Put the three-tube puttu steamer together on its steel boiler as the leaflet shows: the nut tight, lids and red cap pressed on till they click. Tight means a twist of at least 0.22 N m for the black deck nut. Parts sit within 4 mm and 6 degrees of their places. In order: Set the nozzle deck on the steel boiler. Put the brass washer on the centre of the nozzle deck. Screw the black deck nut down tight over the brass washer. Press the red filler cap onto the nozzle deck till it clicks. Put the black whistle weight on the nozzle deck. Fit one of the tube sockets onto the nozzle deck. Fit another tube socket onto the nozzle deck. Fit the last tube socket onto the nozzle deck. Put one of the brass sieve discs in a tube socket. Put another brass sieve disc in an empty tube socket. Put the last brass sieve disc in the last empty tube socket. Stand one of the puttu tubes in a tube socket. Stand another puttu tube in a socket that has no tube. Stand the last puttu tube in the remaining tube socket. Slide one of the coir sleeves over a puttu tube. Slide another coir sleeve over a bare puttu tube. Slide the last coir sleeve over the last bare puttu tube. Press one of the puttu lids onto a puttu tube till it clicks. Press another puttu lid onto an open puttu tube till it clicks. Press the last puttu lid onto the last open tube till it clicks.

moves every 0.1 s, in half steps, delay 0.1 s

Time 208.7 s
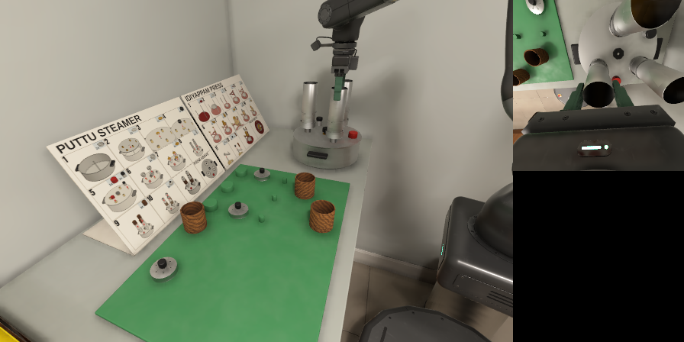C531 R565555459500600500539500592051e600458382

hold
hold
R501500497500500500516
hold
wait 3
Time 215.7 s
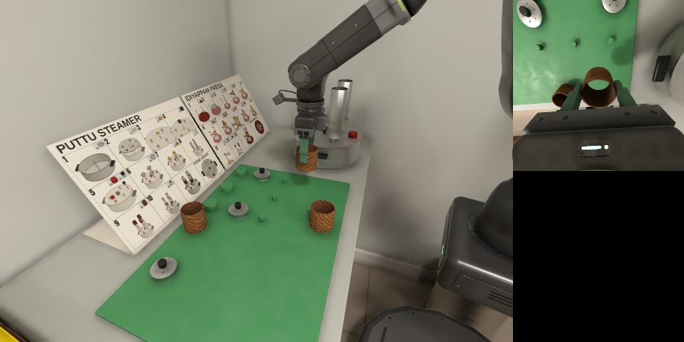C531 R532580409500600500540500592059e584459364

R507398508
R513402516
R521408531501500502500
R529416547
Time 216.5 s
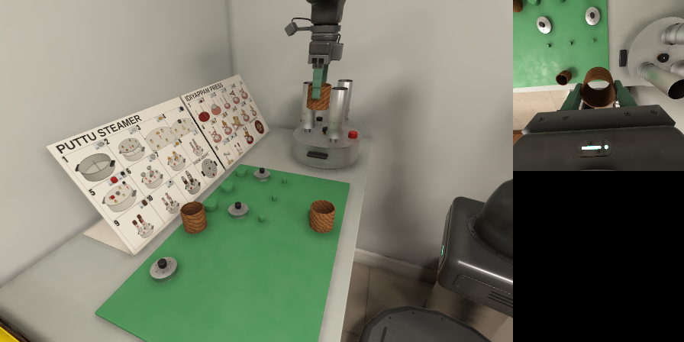C531 R541542424497600501539501592059e603451361

R553478587503500503500
R554478584503500503500
R554478584503500503500
R553478585503500503500
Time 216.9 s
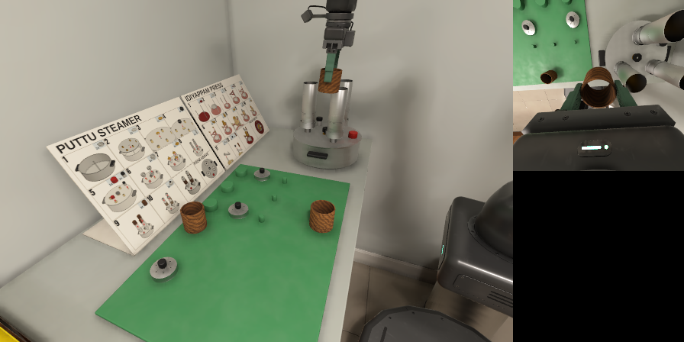C531 R551537440495600502539500592059e605452367

R553480585501500504500
R553480585502500506500
R554478584
R554478582503502503500
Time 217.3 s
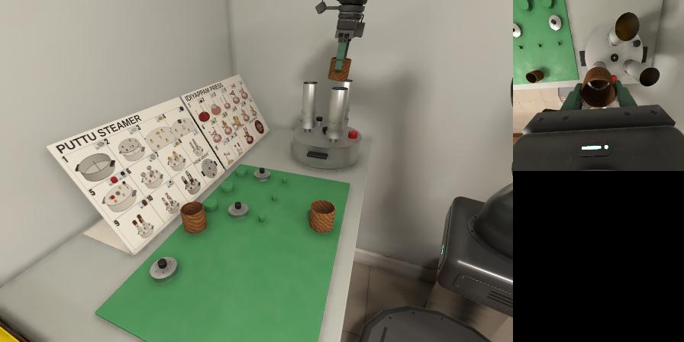C531 R564532462491600503539501592059e606455377

R551480581503502503500
R549482575503500503500
R539490562503500503500
R528500545
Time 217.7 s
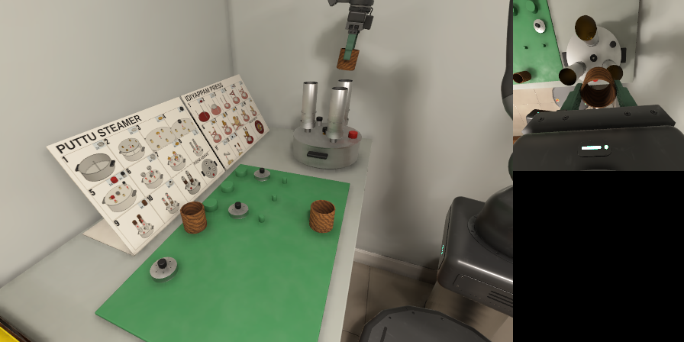C531 R576528480488599505540500592059e607459389

R517514521501500502500
R507524508
R502516499
hold
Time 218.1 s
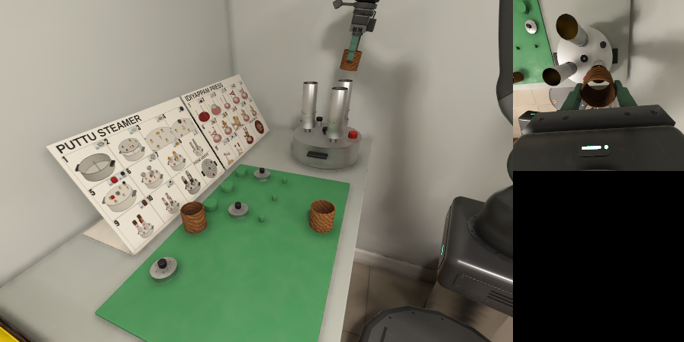C531 R580530487487599505540501592059e607462394

hold
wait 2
R500498496
R500498494
hold
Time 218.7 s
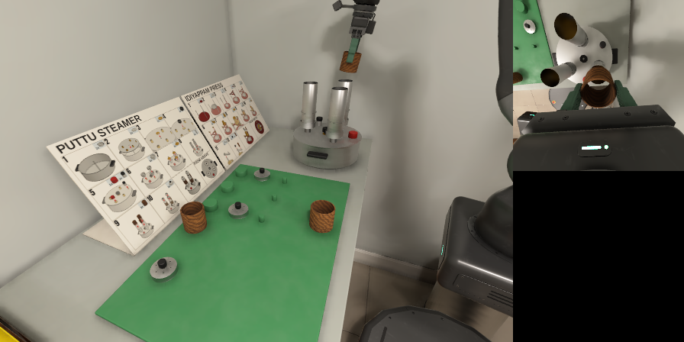C531 R580531487487599505540500592059e607462394

hold
hold
R499516496
R499532496
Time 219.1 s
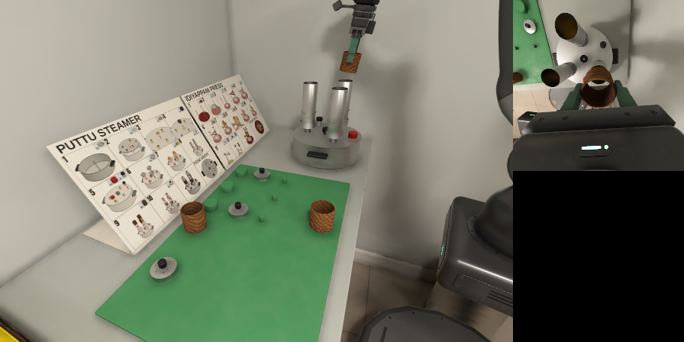C531 R580532487487599505540500592059e607462394

R499534498
R499526498
R496514500
R493504498501500497500
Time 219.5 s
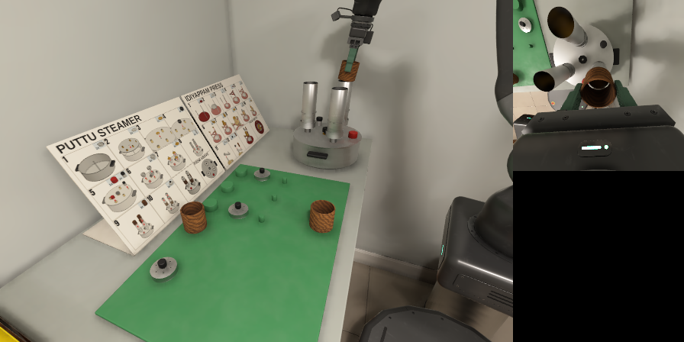C531 R579539487487599505540500592059e607463395

R493502498498500494500
R496506500496500489500
R499508498493500483500
R499508496493500483500
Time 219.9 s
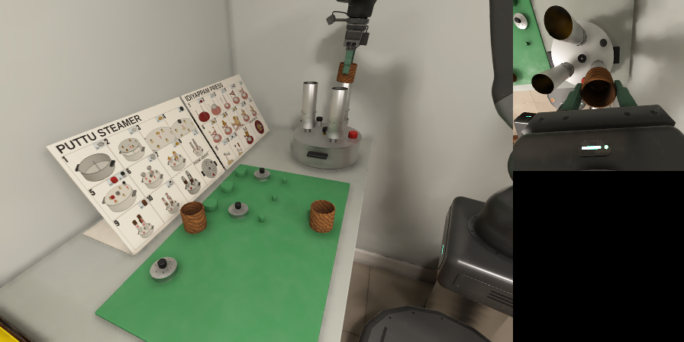C531 R578541488494600503540500592059e604465397

R499502498496500489500
R501498497
hold
hold
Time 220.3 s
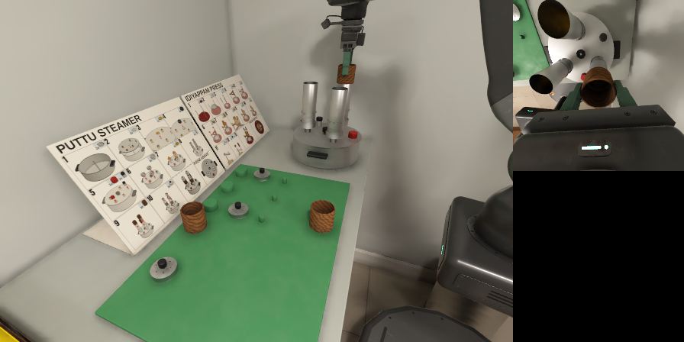C531 R578541488500600500540500592059e602467400

R501520497
R501544497
R501564497
R500574496
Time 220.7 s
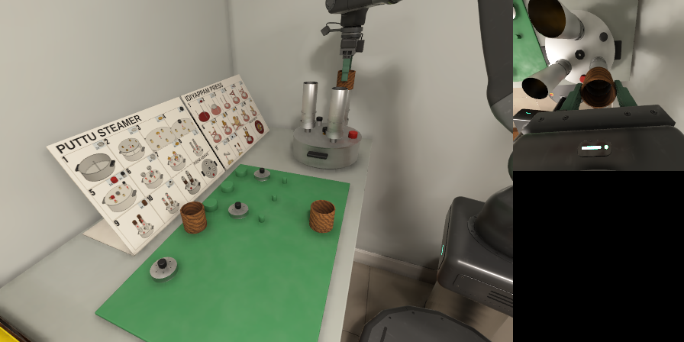C531 R578548488500600500540500592059e601468400

R500572496
R499560498
R501542497
R501526497
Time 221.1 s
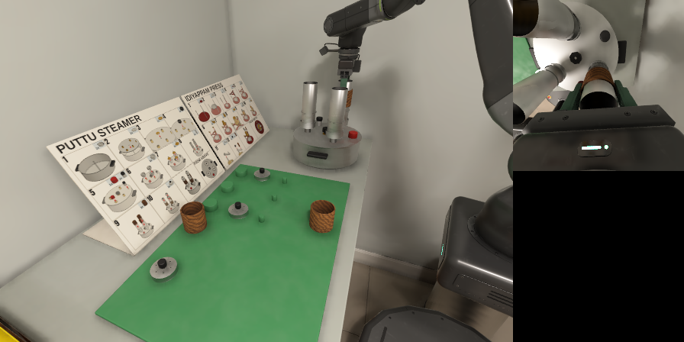C531 R578563488500600500540500592059e600471404

R500510496
hold
hold
R499498498
hold
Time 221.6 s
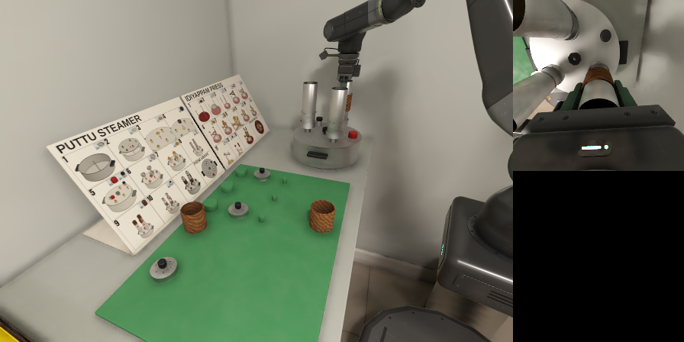C531 R578566488500600500540500592059e599471405

R501498497
R501498497500500500515
hold
hold
hold
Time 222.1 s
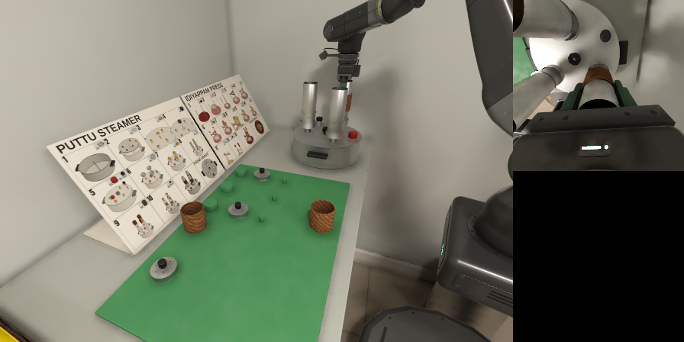C531 R578566488500600500540500592065e599471405

hold
hold
R501486497
R501464497
R501436497
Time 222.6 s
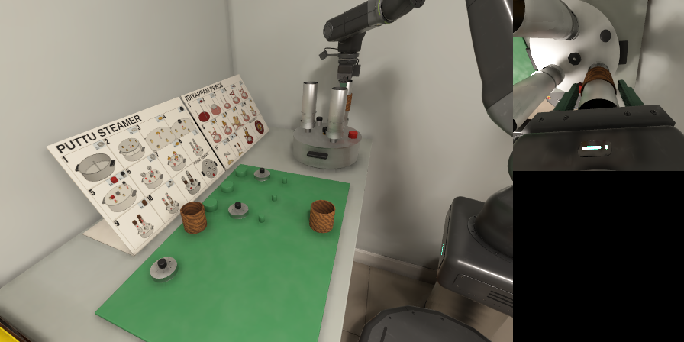C531 R578565488500600500540500592074e599471405

R500412496
R500398496
R500394494
R496400484
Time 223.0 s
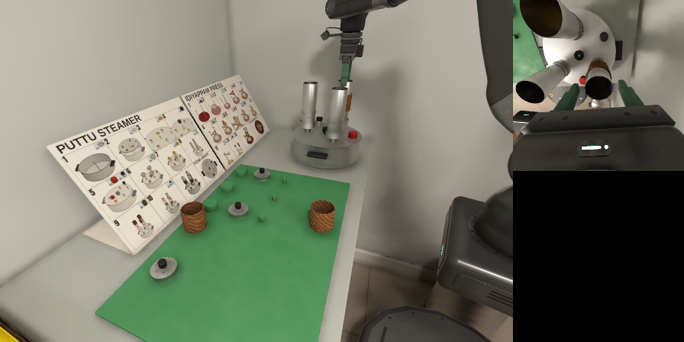C531 R578547488500600500540500592074e601468400

R490410469
R482434449
R474464429
R471494415
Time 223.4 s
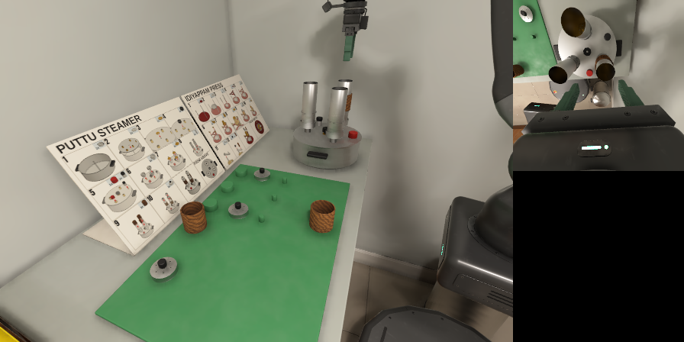C531 R576529483500600500540500592074e603463393

R468520407
R467536405
R470540407
R470542407
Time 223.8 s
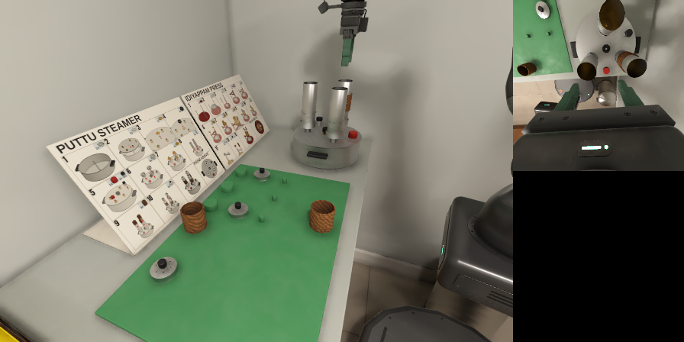C531 R569532462500600500540500592074e605456379

R468542407
R468542407
R470544407
R471544408
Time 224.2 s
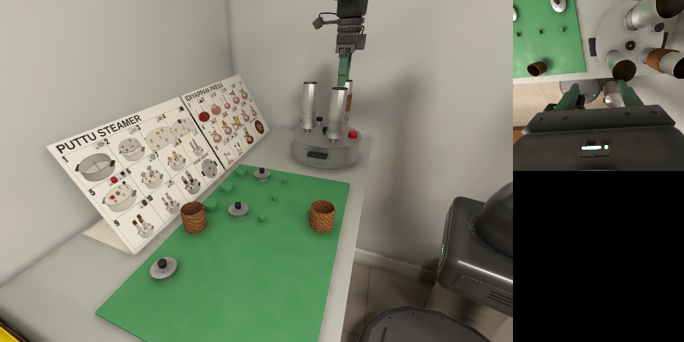C531 R561541442501600500540500592074e606452367

R469542409
R469542409
R468542407
R468542407
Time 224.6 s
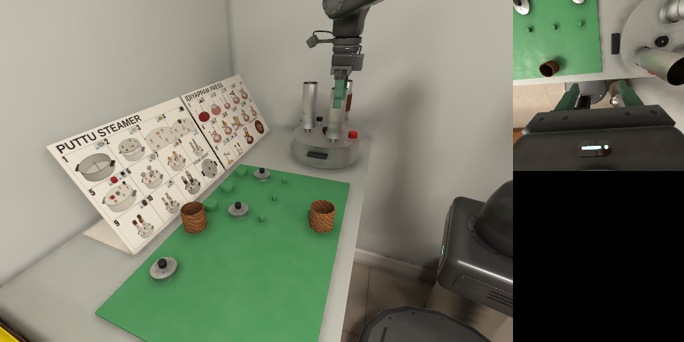C531 R555550424501600500540500592074e607450359

R469544409
R469544409
R469544409
R469544409499500503503
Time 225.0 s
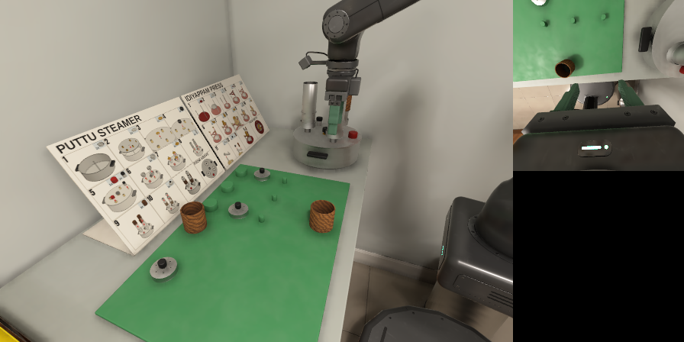C531 R547561401501600500540499592074e606450354

R469546411
R472554417
R475566426
R481576445
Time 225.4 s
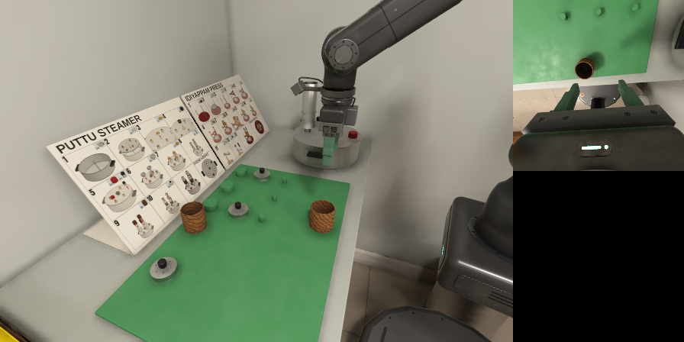C531 R540572382500600500540500592077e600451350

R489580466
R493570483
R498550494
R502528499
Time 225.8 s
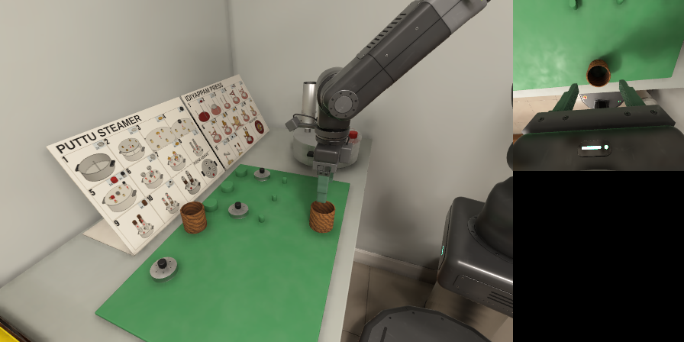C531 R537589373500600500540500592077e586456349

R503510501500500500500
hold
R502498499
hold
hold
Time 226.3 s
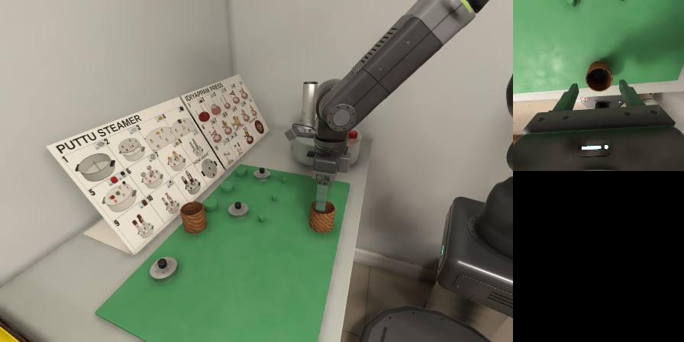C531 R537593373500600500540500592077e583457349

hold
R501500504
hold
hold
hold
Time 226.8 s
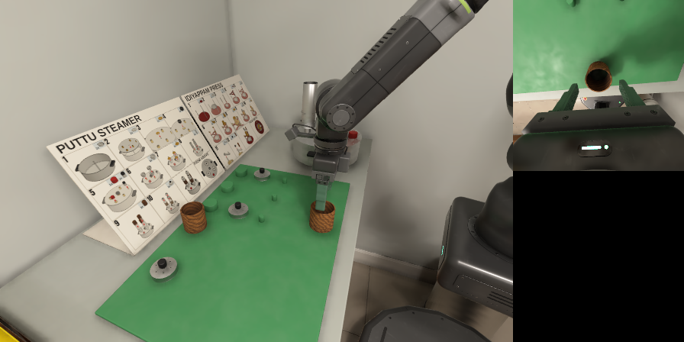C531 R537593373500600500540500592077e582457350

R502516499
R503534501
R503548501
R502550499
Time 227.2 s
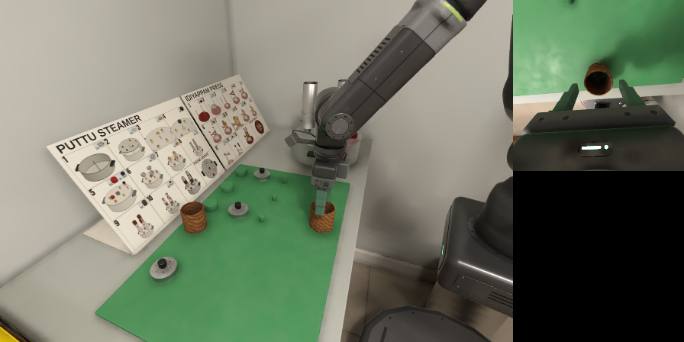C531 R537597373500600500540500592077e579459350

R502540499
R502526499
R503512501
hold
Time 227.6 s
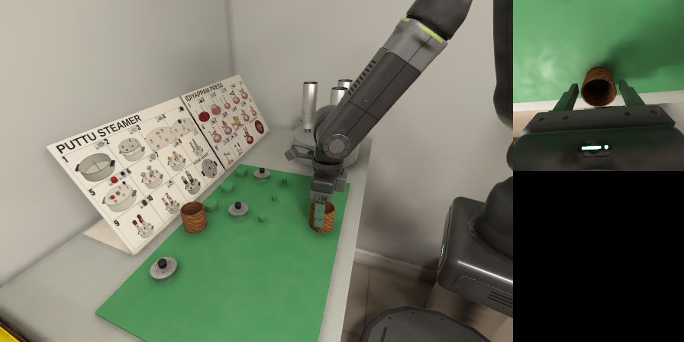C531 R537606373500600500540500592077e571464352

R502500499
R502500499500500500460
R502498499500500500460
R502498499500500500460
hold
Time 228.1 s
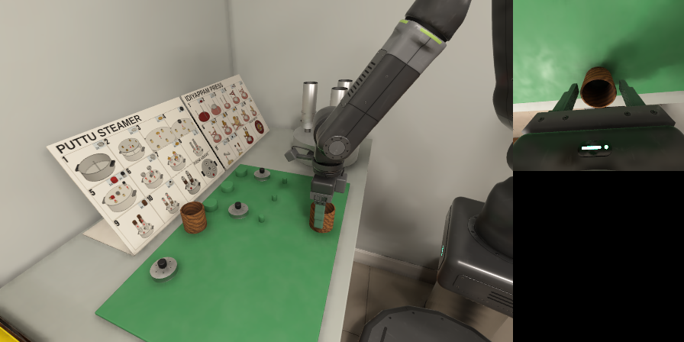C531 R537606373500600500540500592077e570464352

R503498501500500500460
R501498502500500500490
R500498500500500500490
R502500499500500500490
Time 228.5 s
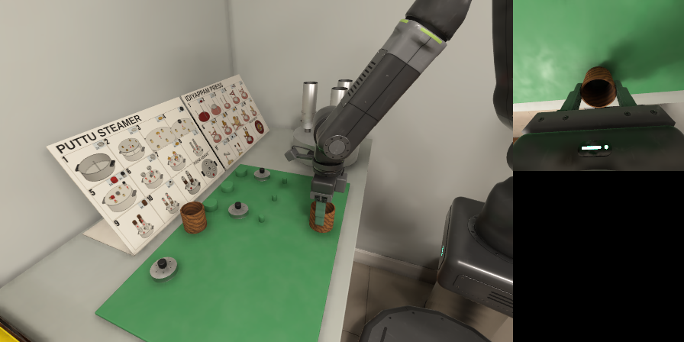C531 R537606373500600500540500592058e570464352

hold
hold
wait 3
R502478499
R501452502
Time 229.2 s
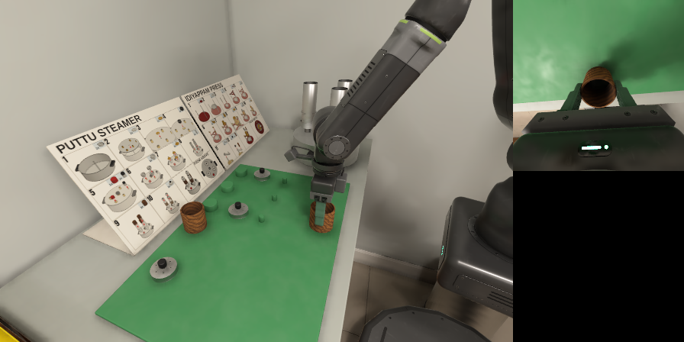C531 R537606373501600500540500592058e570464352

R504426509501500502500
R505410519
R506404532
R506410547501500502500
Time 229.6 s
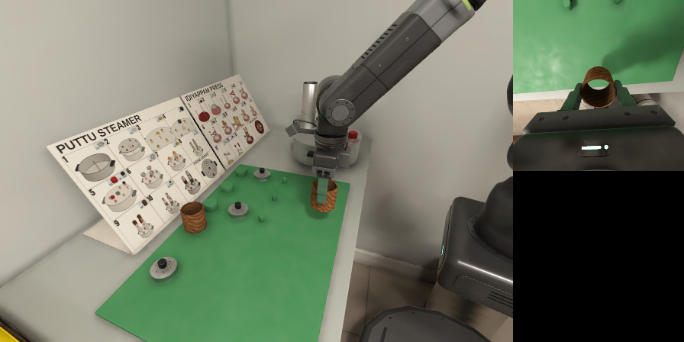C531 R537589376499600500540500592058e584457350

R508420564
R508430576501500502500
R508442585
R509452589503500503500
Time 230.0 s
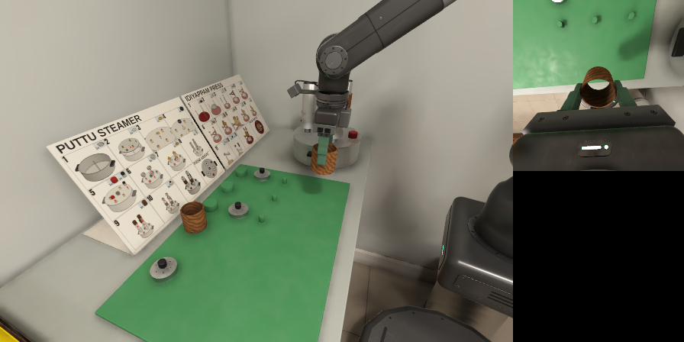C531 R539572391498600500540501592058e597452353

R511456593
R511458594503500503500
R509458595
R509458593503500503500
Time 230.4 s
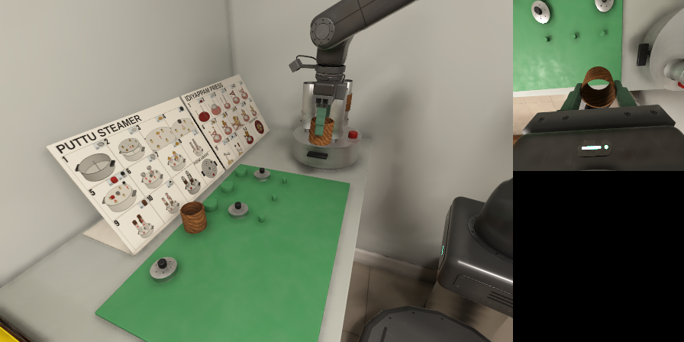C531 R541563409496600501540500592058e600452358

R511458593
R511458593501500504500
R511458594501500504500
R511456594503500503500
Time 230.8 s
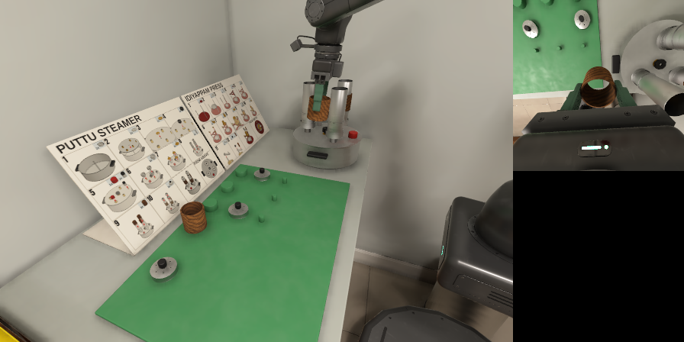C531 R543554430493600502539501592058e600453366

R511456593503500503500
R510458591
R510458591501500504500
R511458593
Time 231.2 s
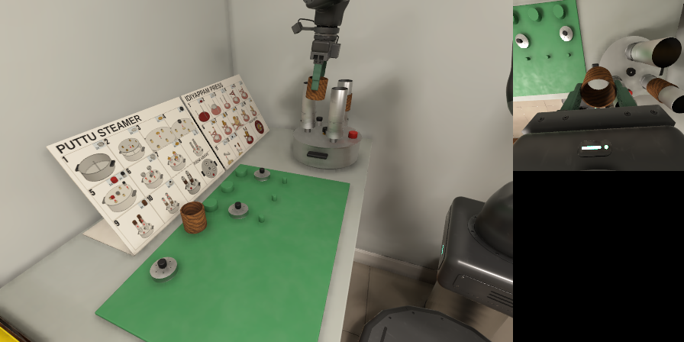C531 R545543454491600503539500592058e597457376

R511456593503500503500
R510458591503500503500
R510462580
R507468568501500504500
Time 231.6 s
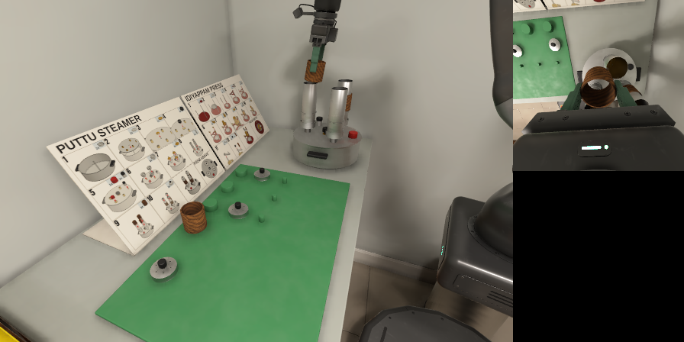C531 R547535472489599504539500592058e595463388

R506482547
R504494526
R502500510
hold
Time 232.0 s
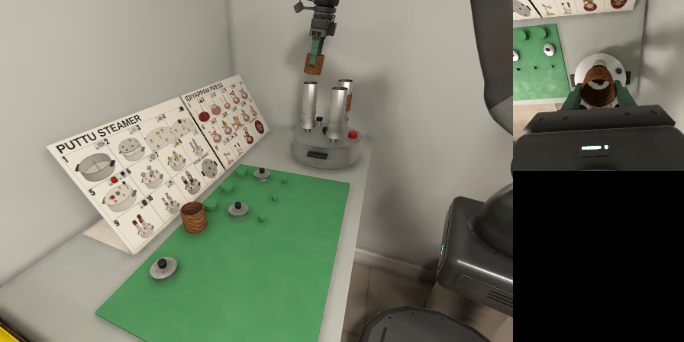C531 R548531485487599505539501592058e593468396

R501498497
hold
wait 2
R498498494
hold
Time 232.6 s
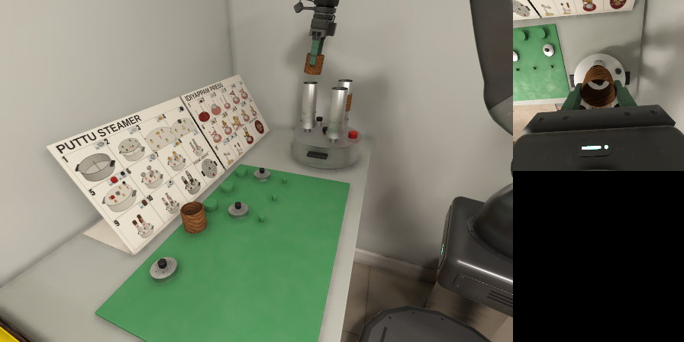C531 R548531485487599505539500592058e593468397

hold
hold
R500516496
R500532496
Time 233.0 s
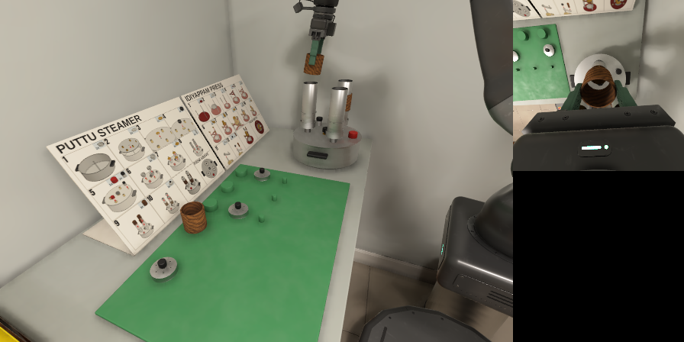C531 R548532484487599505539500592058e593468396

R501534497
R499526498
R497514499
R492504501
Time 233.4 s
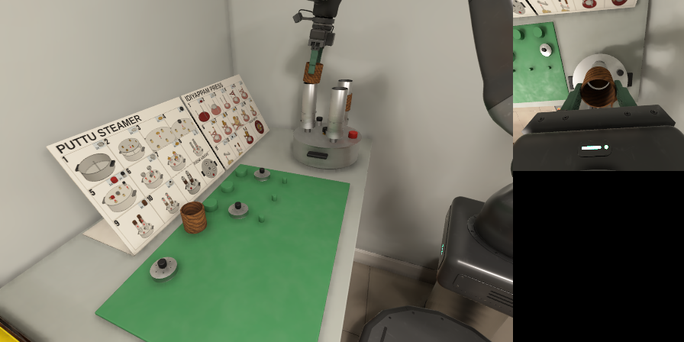C531 R548539484487599505539500592058e592469397

R494504500498500494500
R497506499496502489500
R499508498493500483500
R499508498493500481500
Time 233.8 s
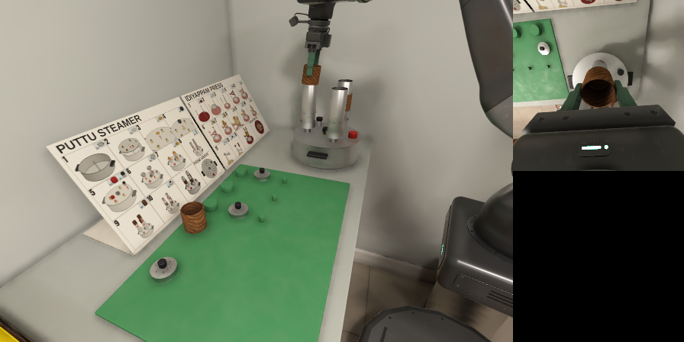C531 R546540485493600503540500592058e590471399

hold
hold
R502496495500500500500
hold
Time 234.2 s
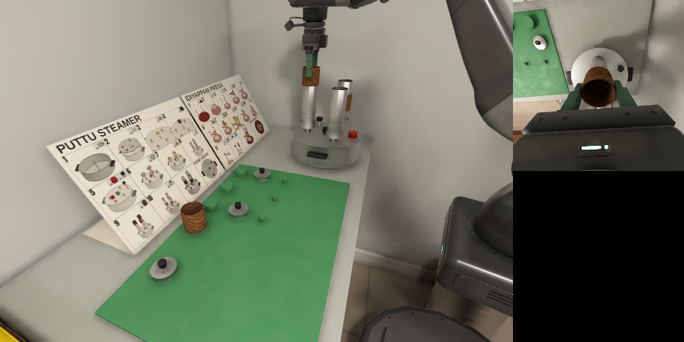C531 R546541485500600500540500592058e586475401

R499502498
R501520497
R501542497
R501562497
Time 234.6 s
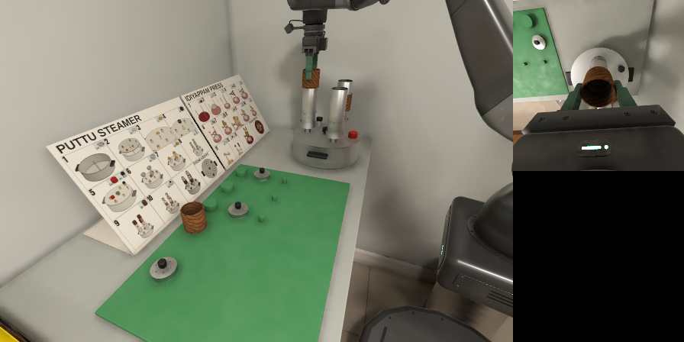C531 R546545485500600500540500592058e586475402

R501574497
R501572497
R501560497
R501542497
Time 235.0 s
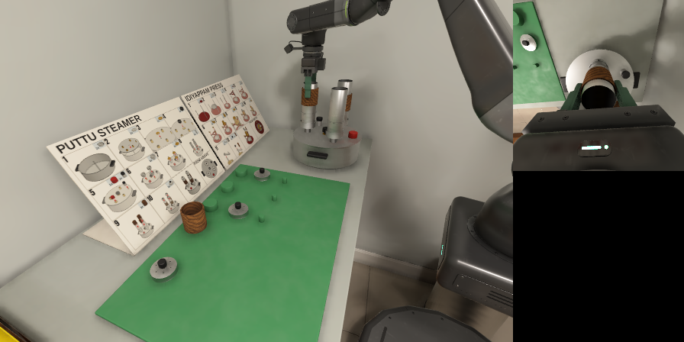C531 R546559485500600500540500592058e585477404

R501526497
R500512496
hold
hold
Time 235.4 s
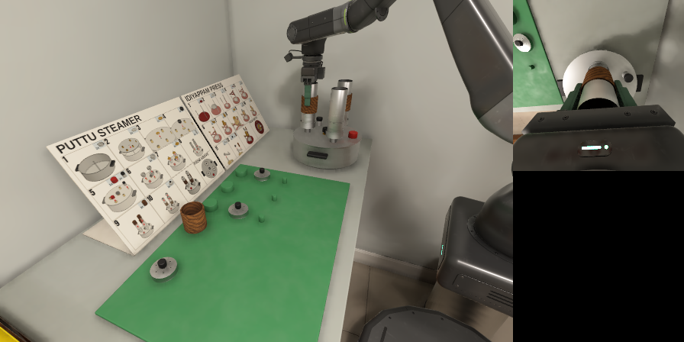C531 R546566485500600500540500592058e584479405

hold
R499498498500500500516
hold
hold
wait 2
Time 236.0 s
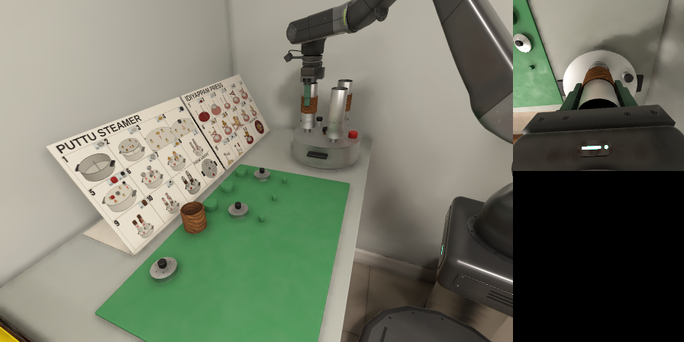C531 R546566485500600500540500592071e584479405

hold
R501484497
R501464497
R501436497
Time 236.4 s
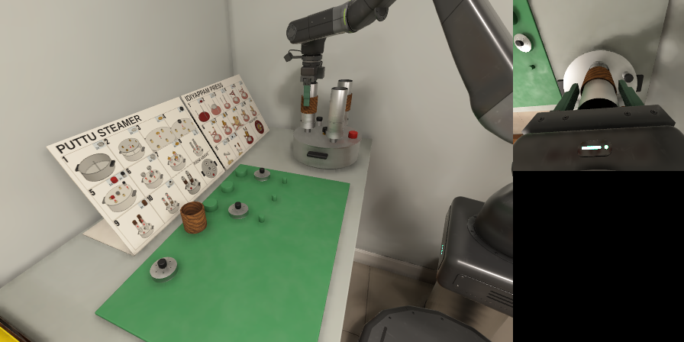C531 R546565485500600500540500592074e584478405

R501412497
R501398497
R500392494
R492400486
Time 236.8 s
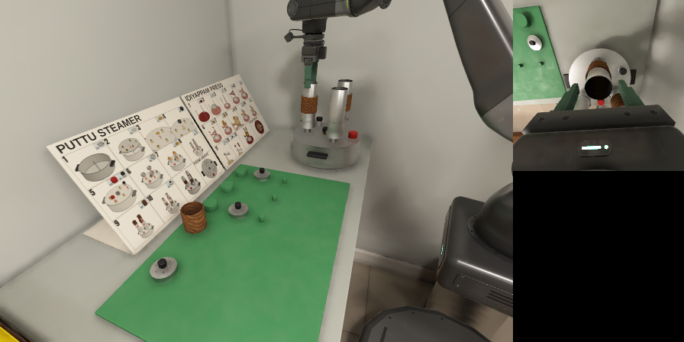C531 R546547485500600500540500592074e586475402

R480412476
R467438459
R453468441
R444500429
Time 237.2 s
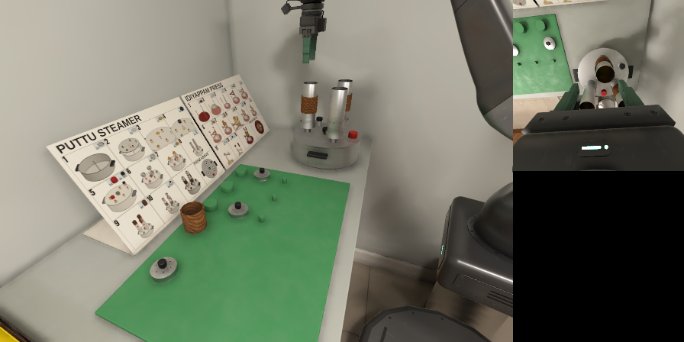C531 R542528480500600500540500592074e585473398

R440524425
R440540425
R440544425
R440546425
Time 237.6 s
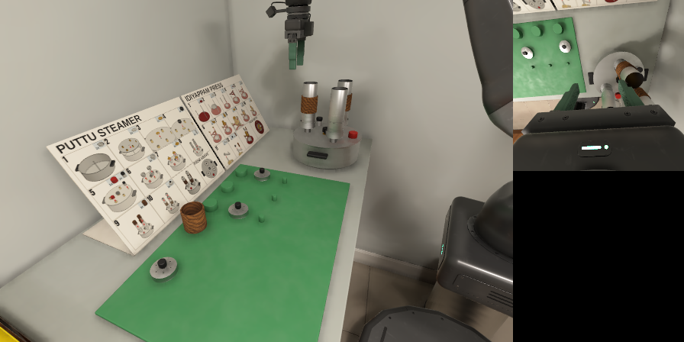C531 R529533464500600500540500592074e582469388

R440546425
R441546426
R441546426
R441546426
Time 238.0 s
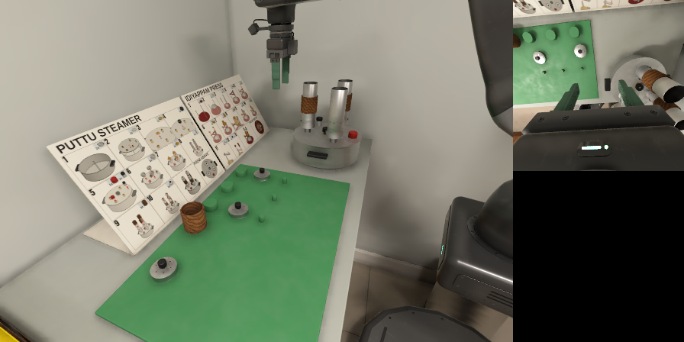C531 R517542450501600500540500592074e577468381

R441546426
R441548426
R441548426
R441546426
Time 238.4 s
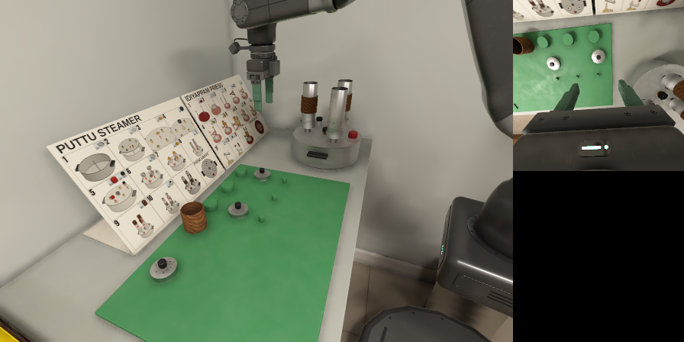C531 R501554432501600500540500592074e570470375

R441546426
R441546426
R441546426
R441546426
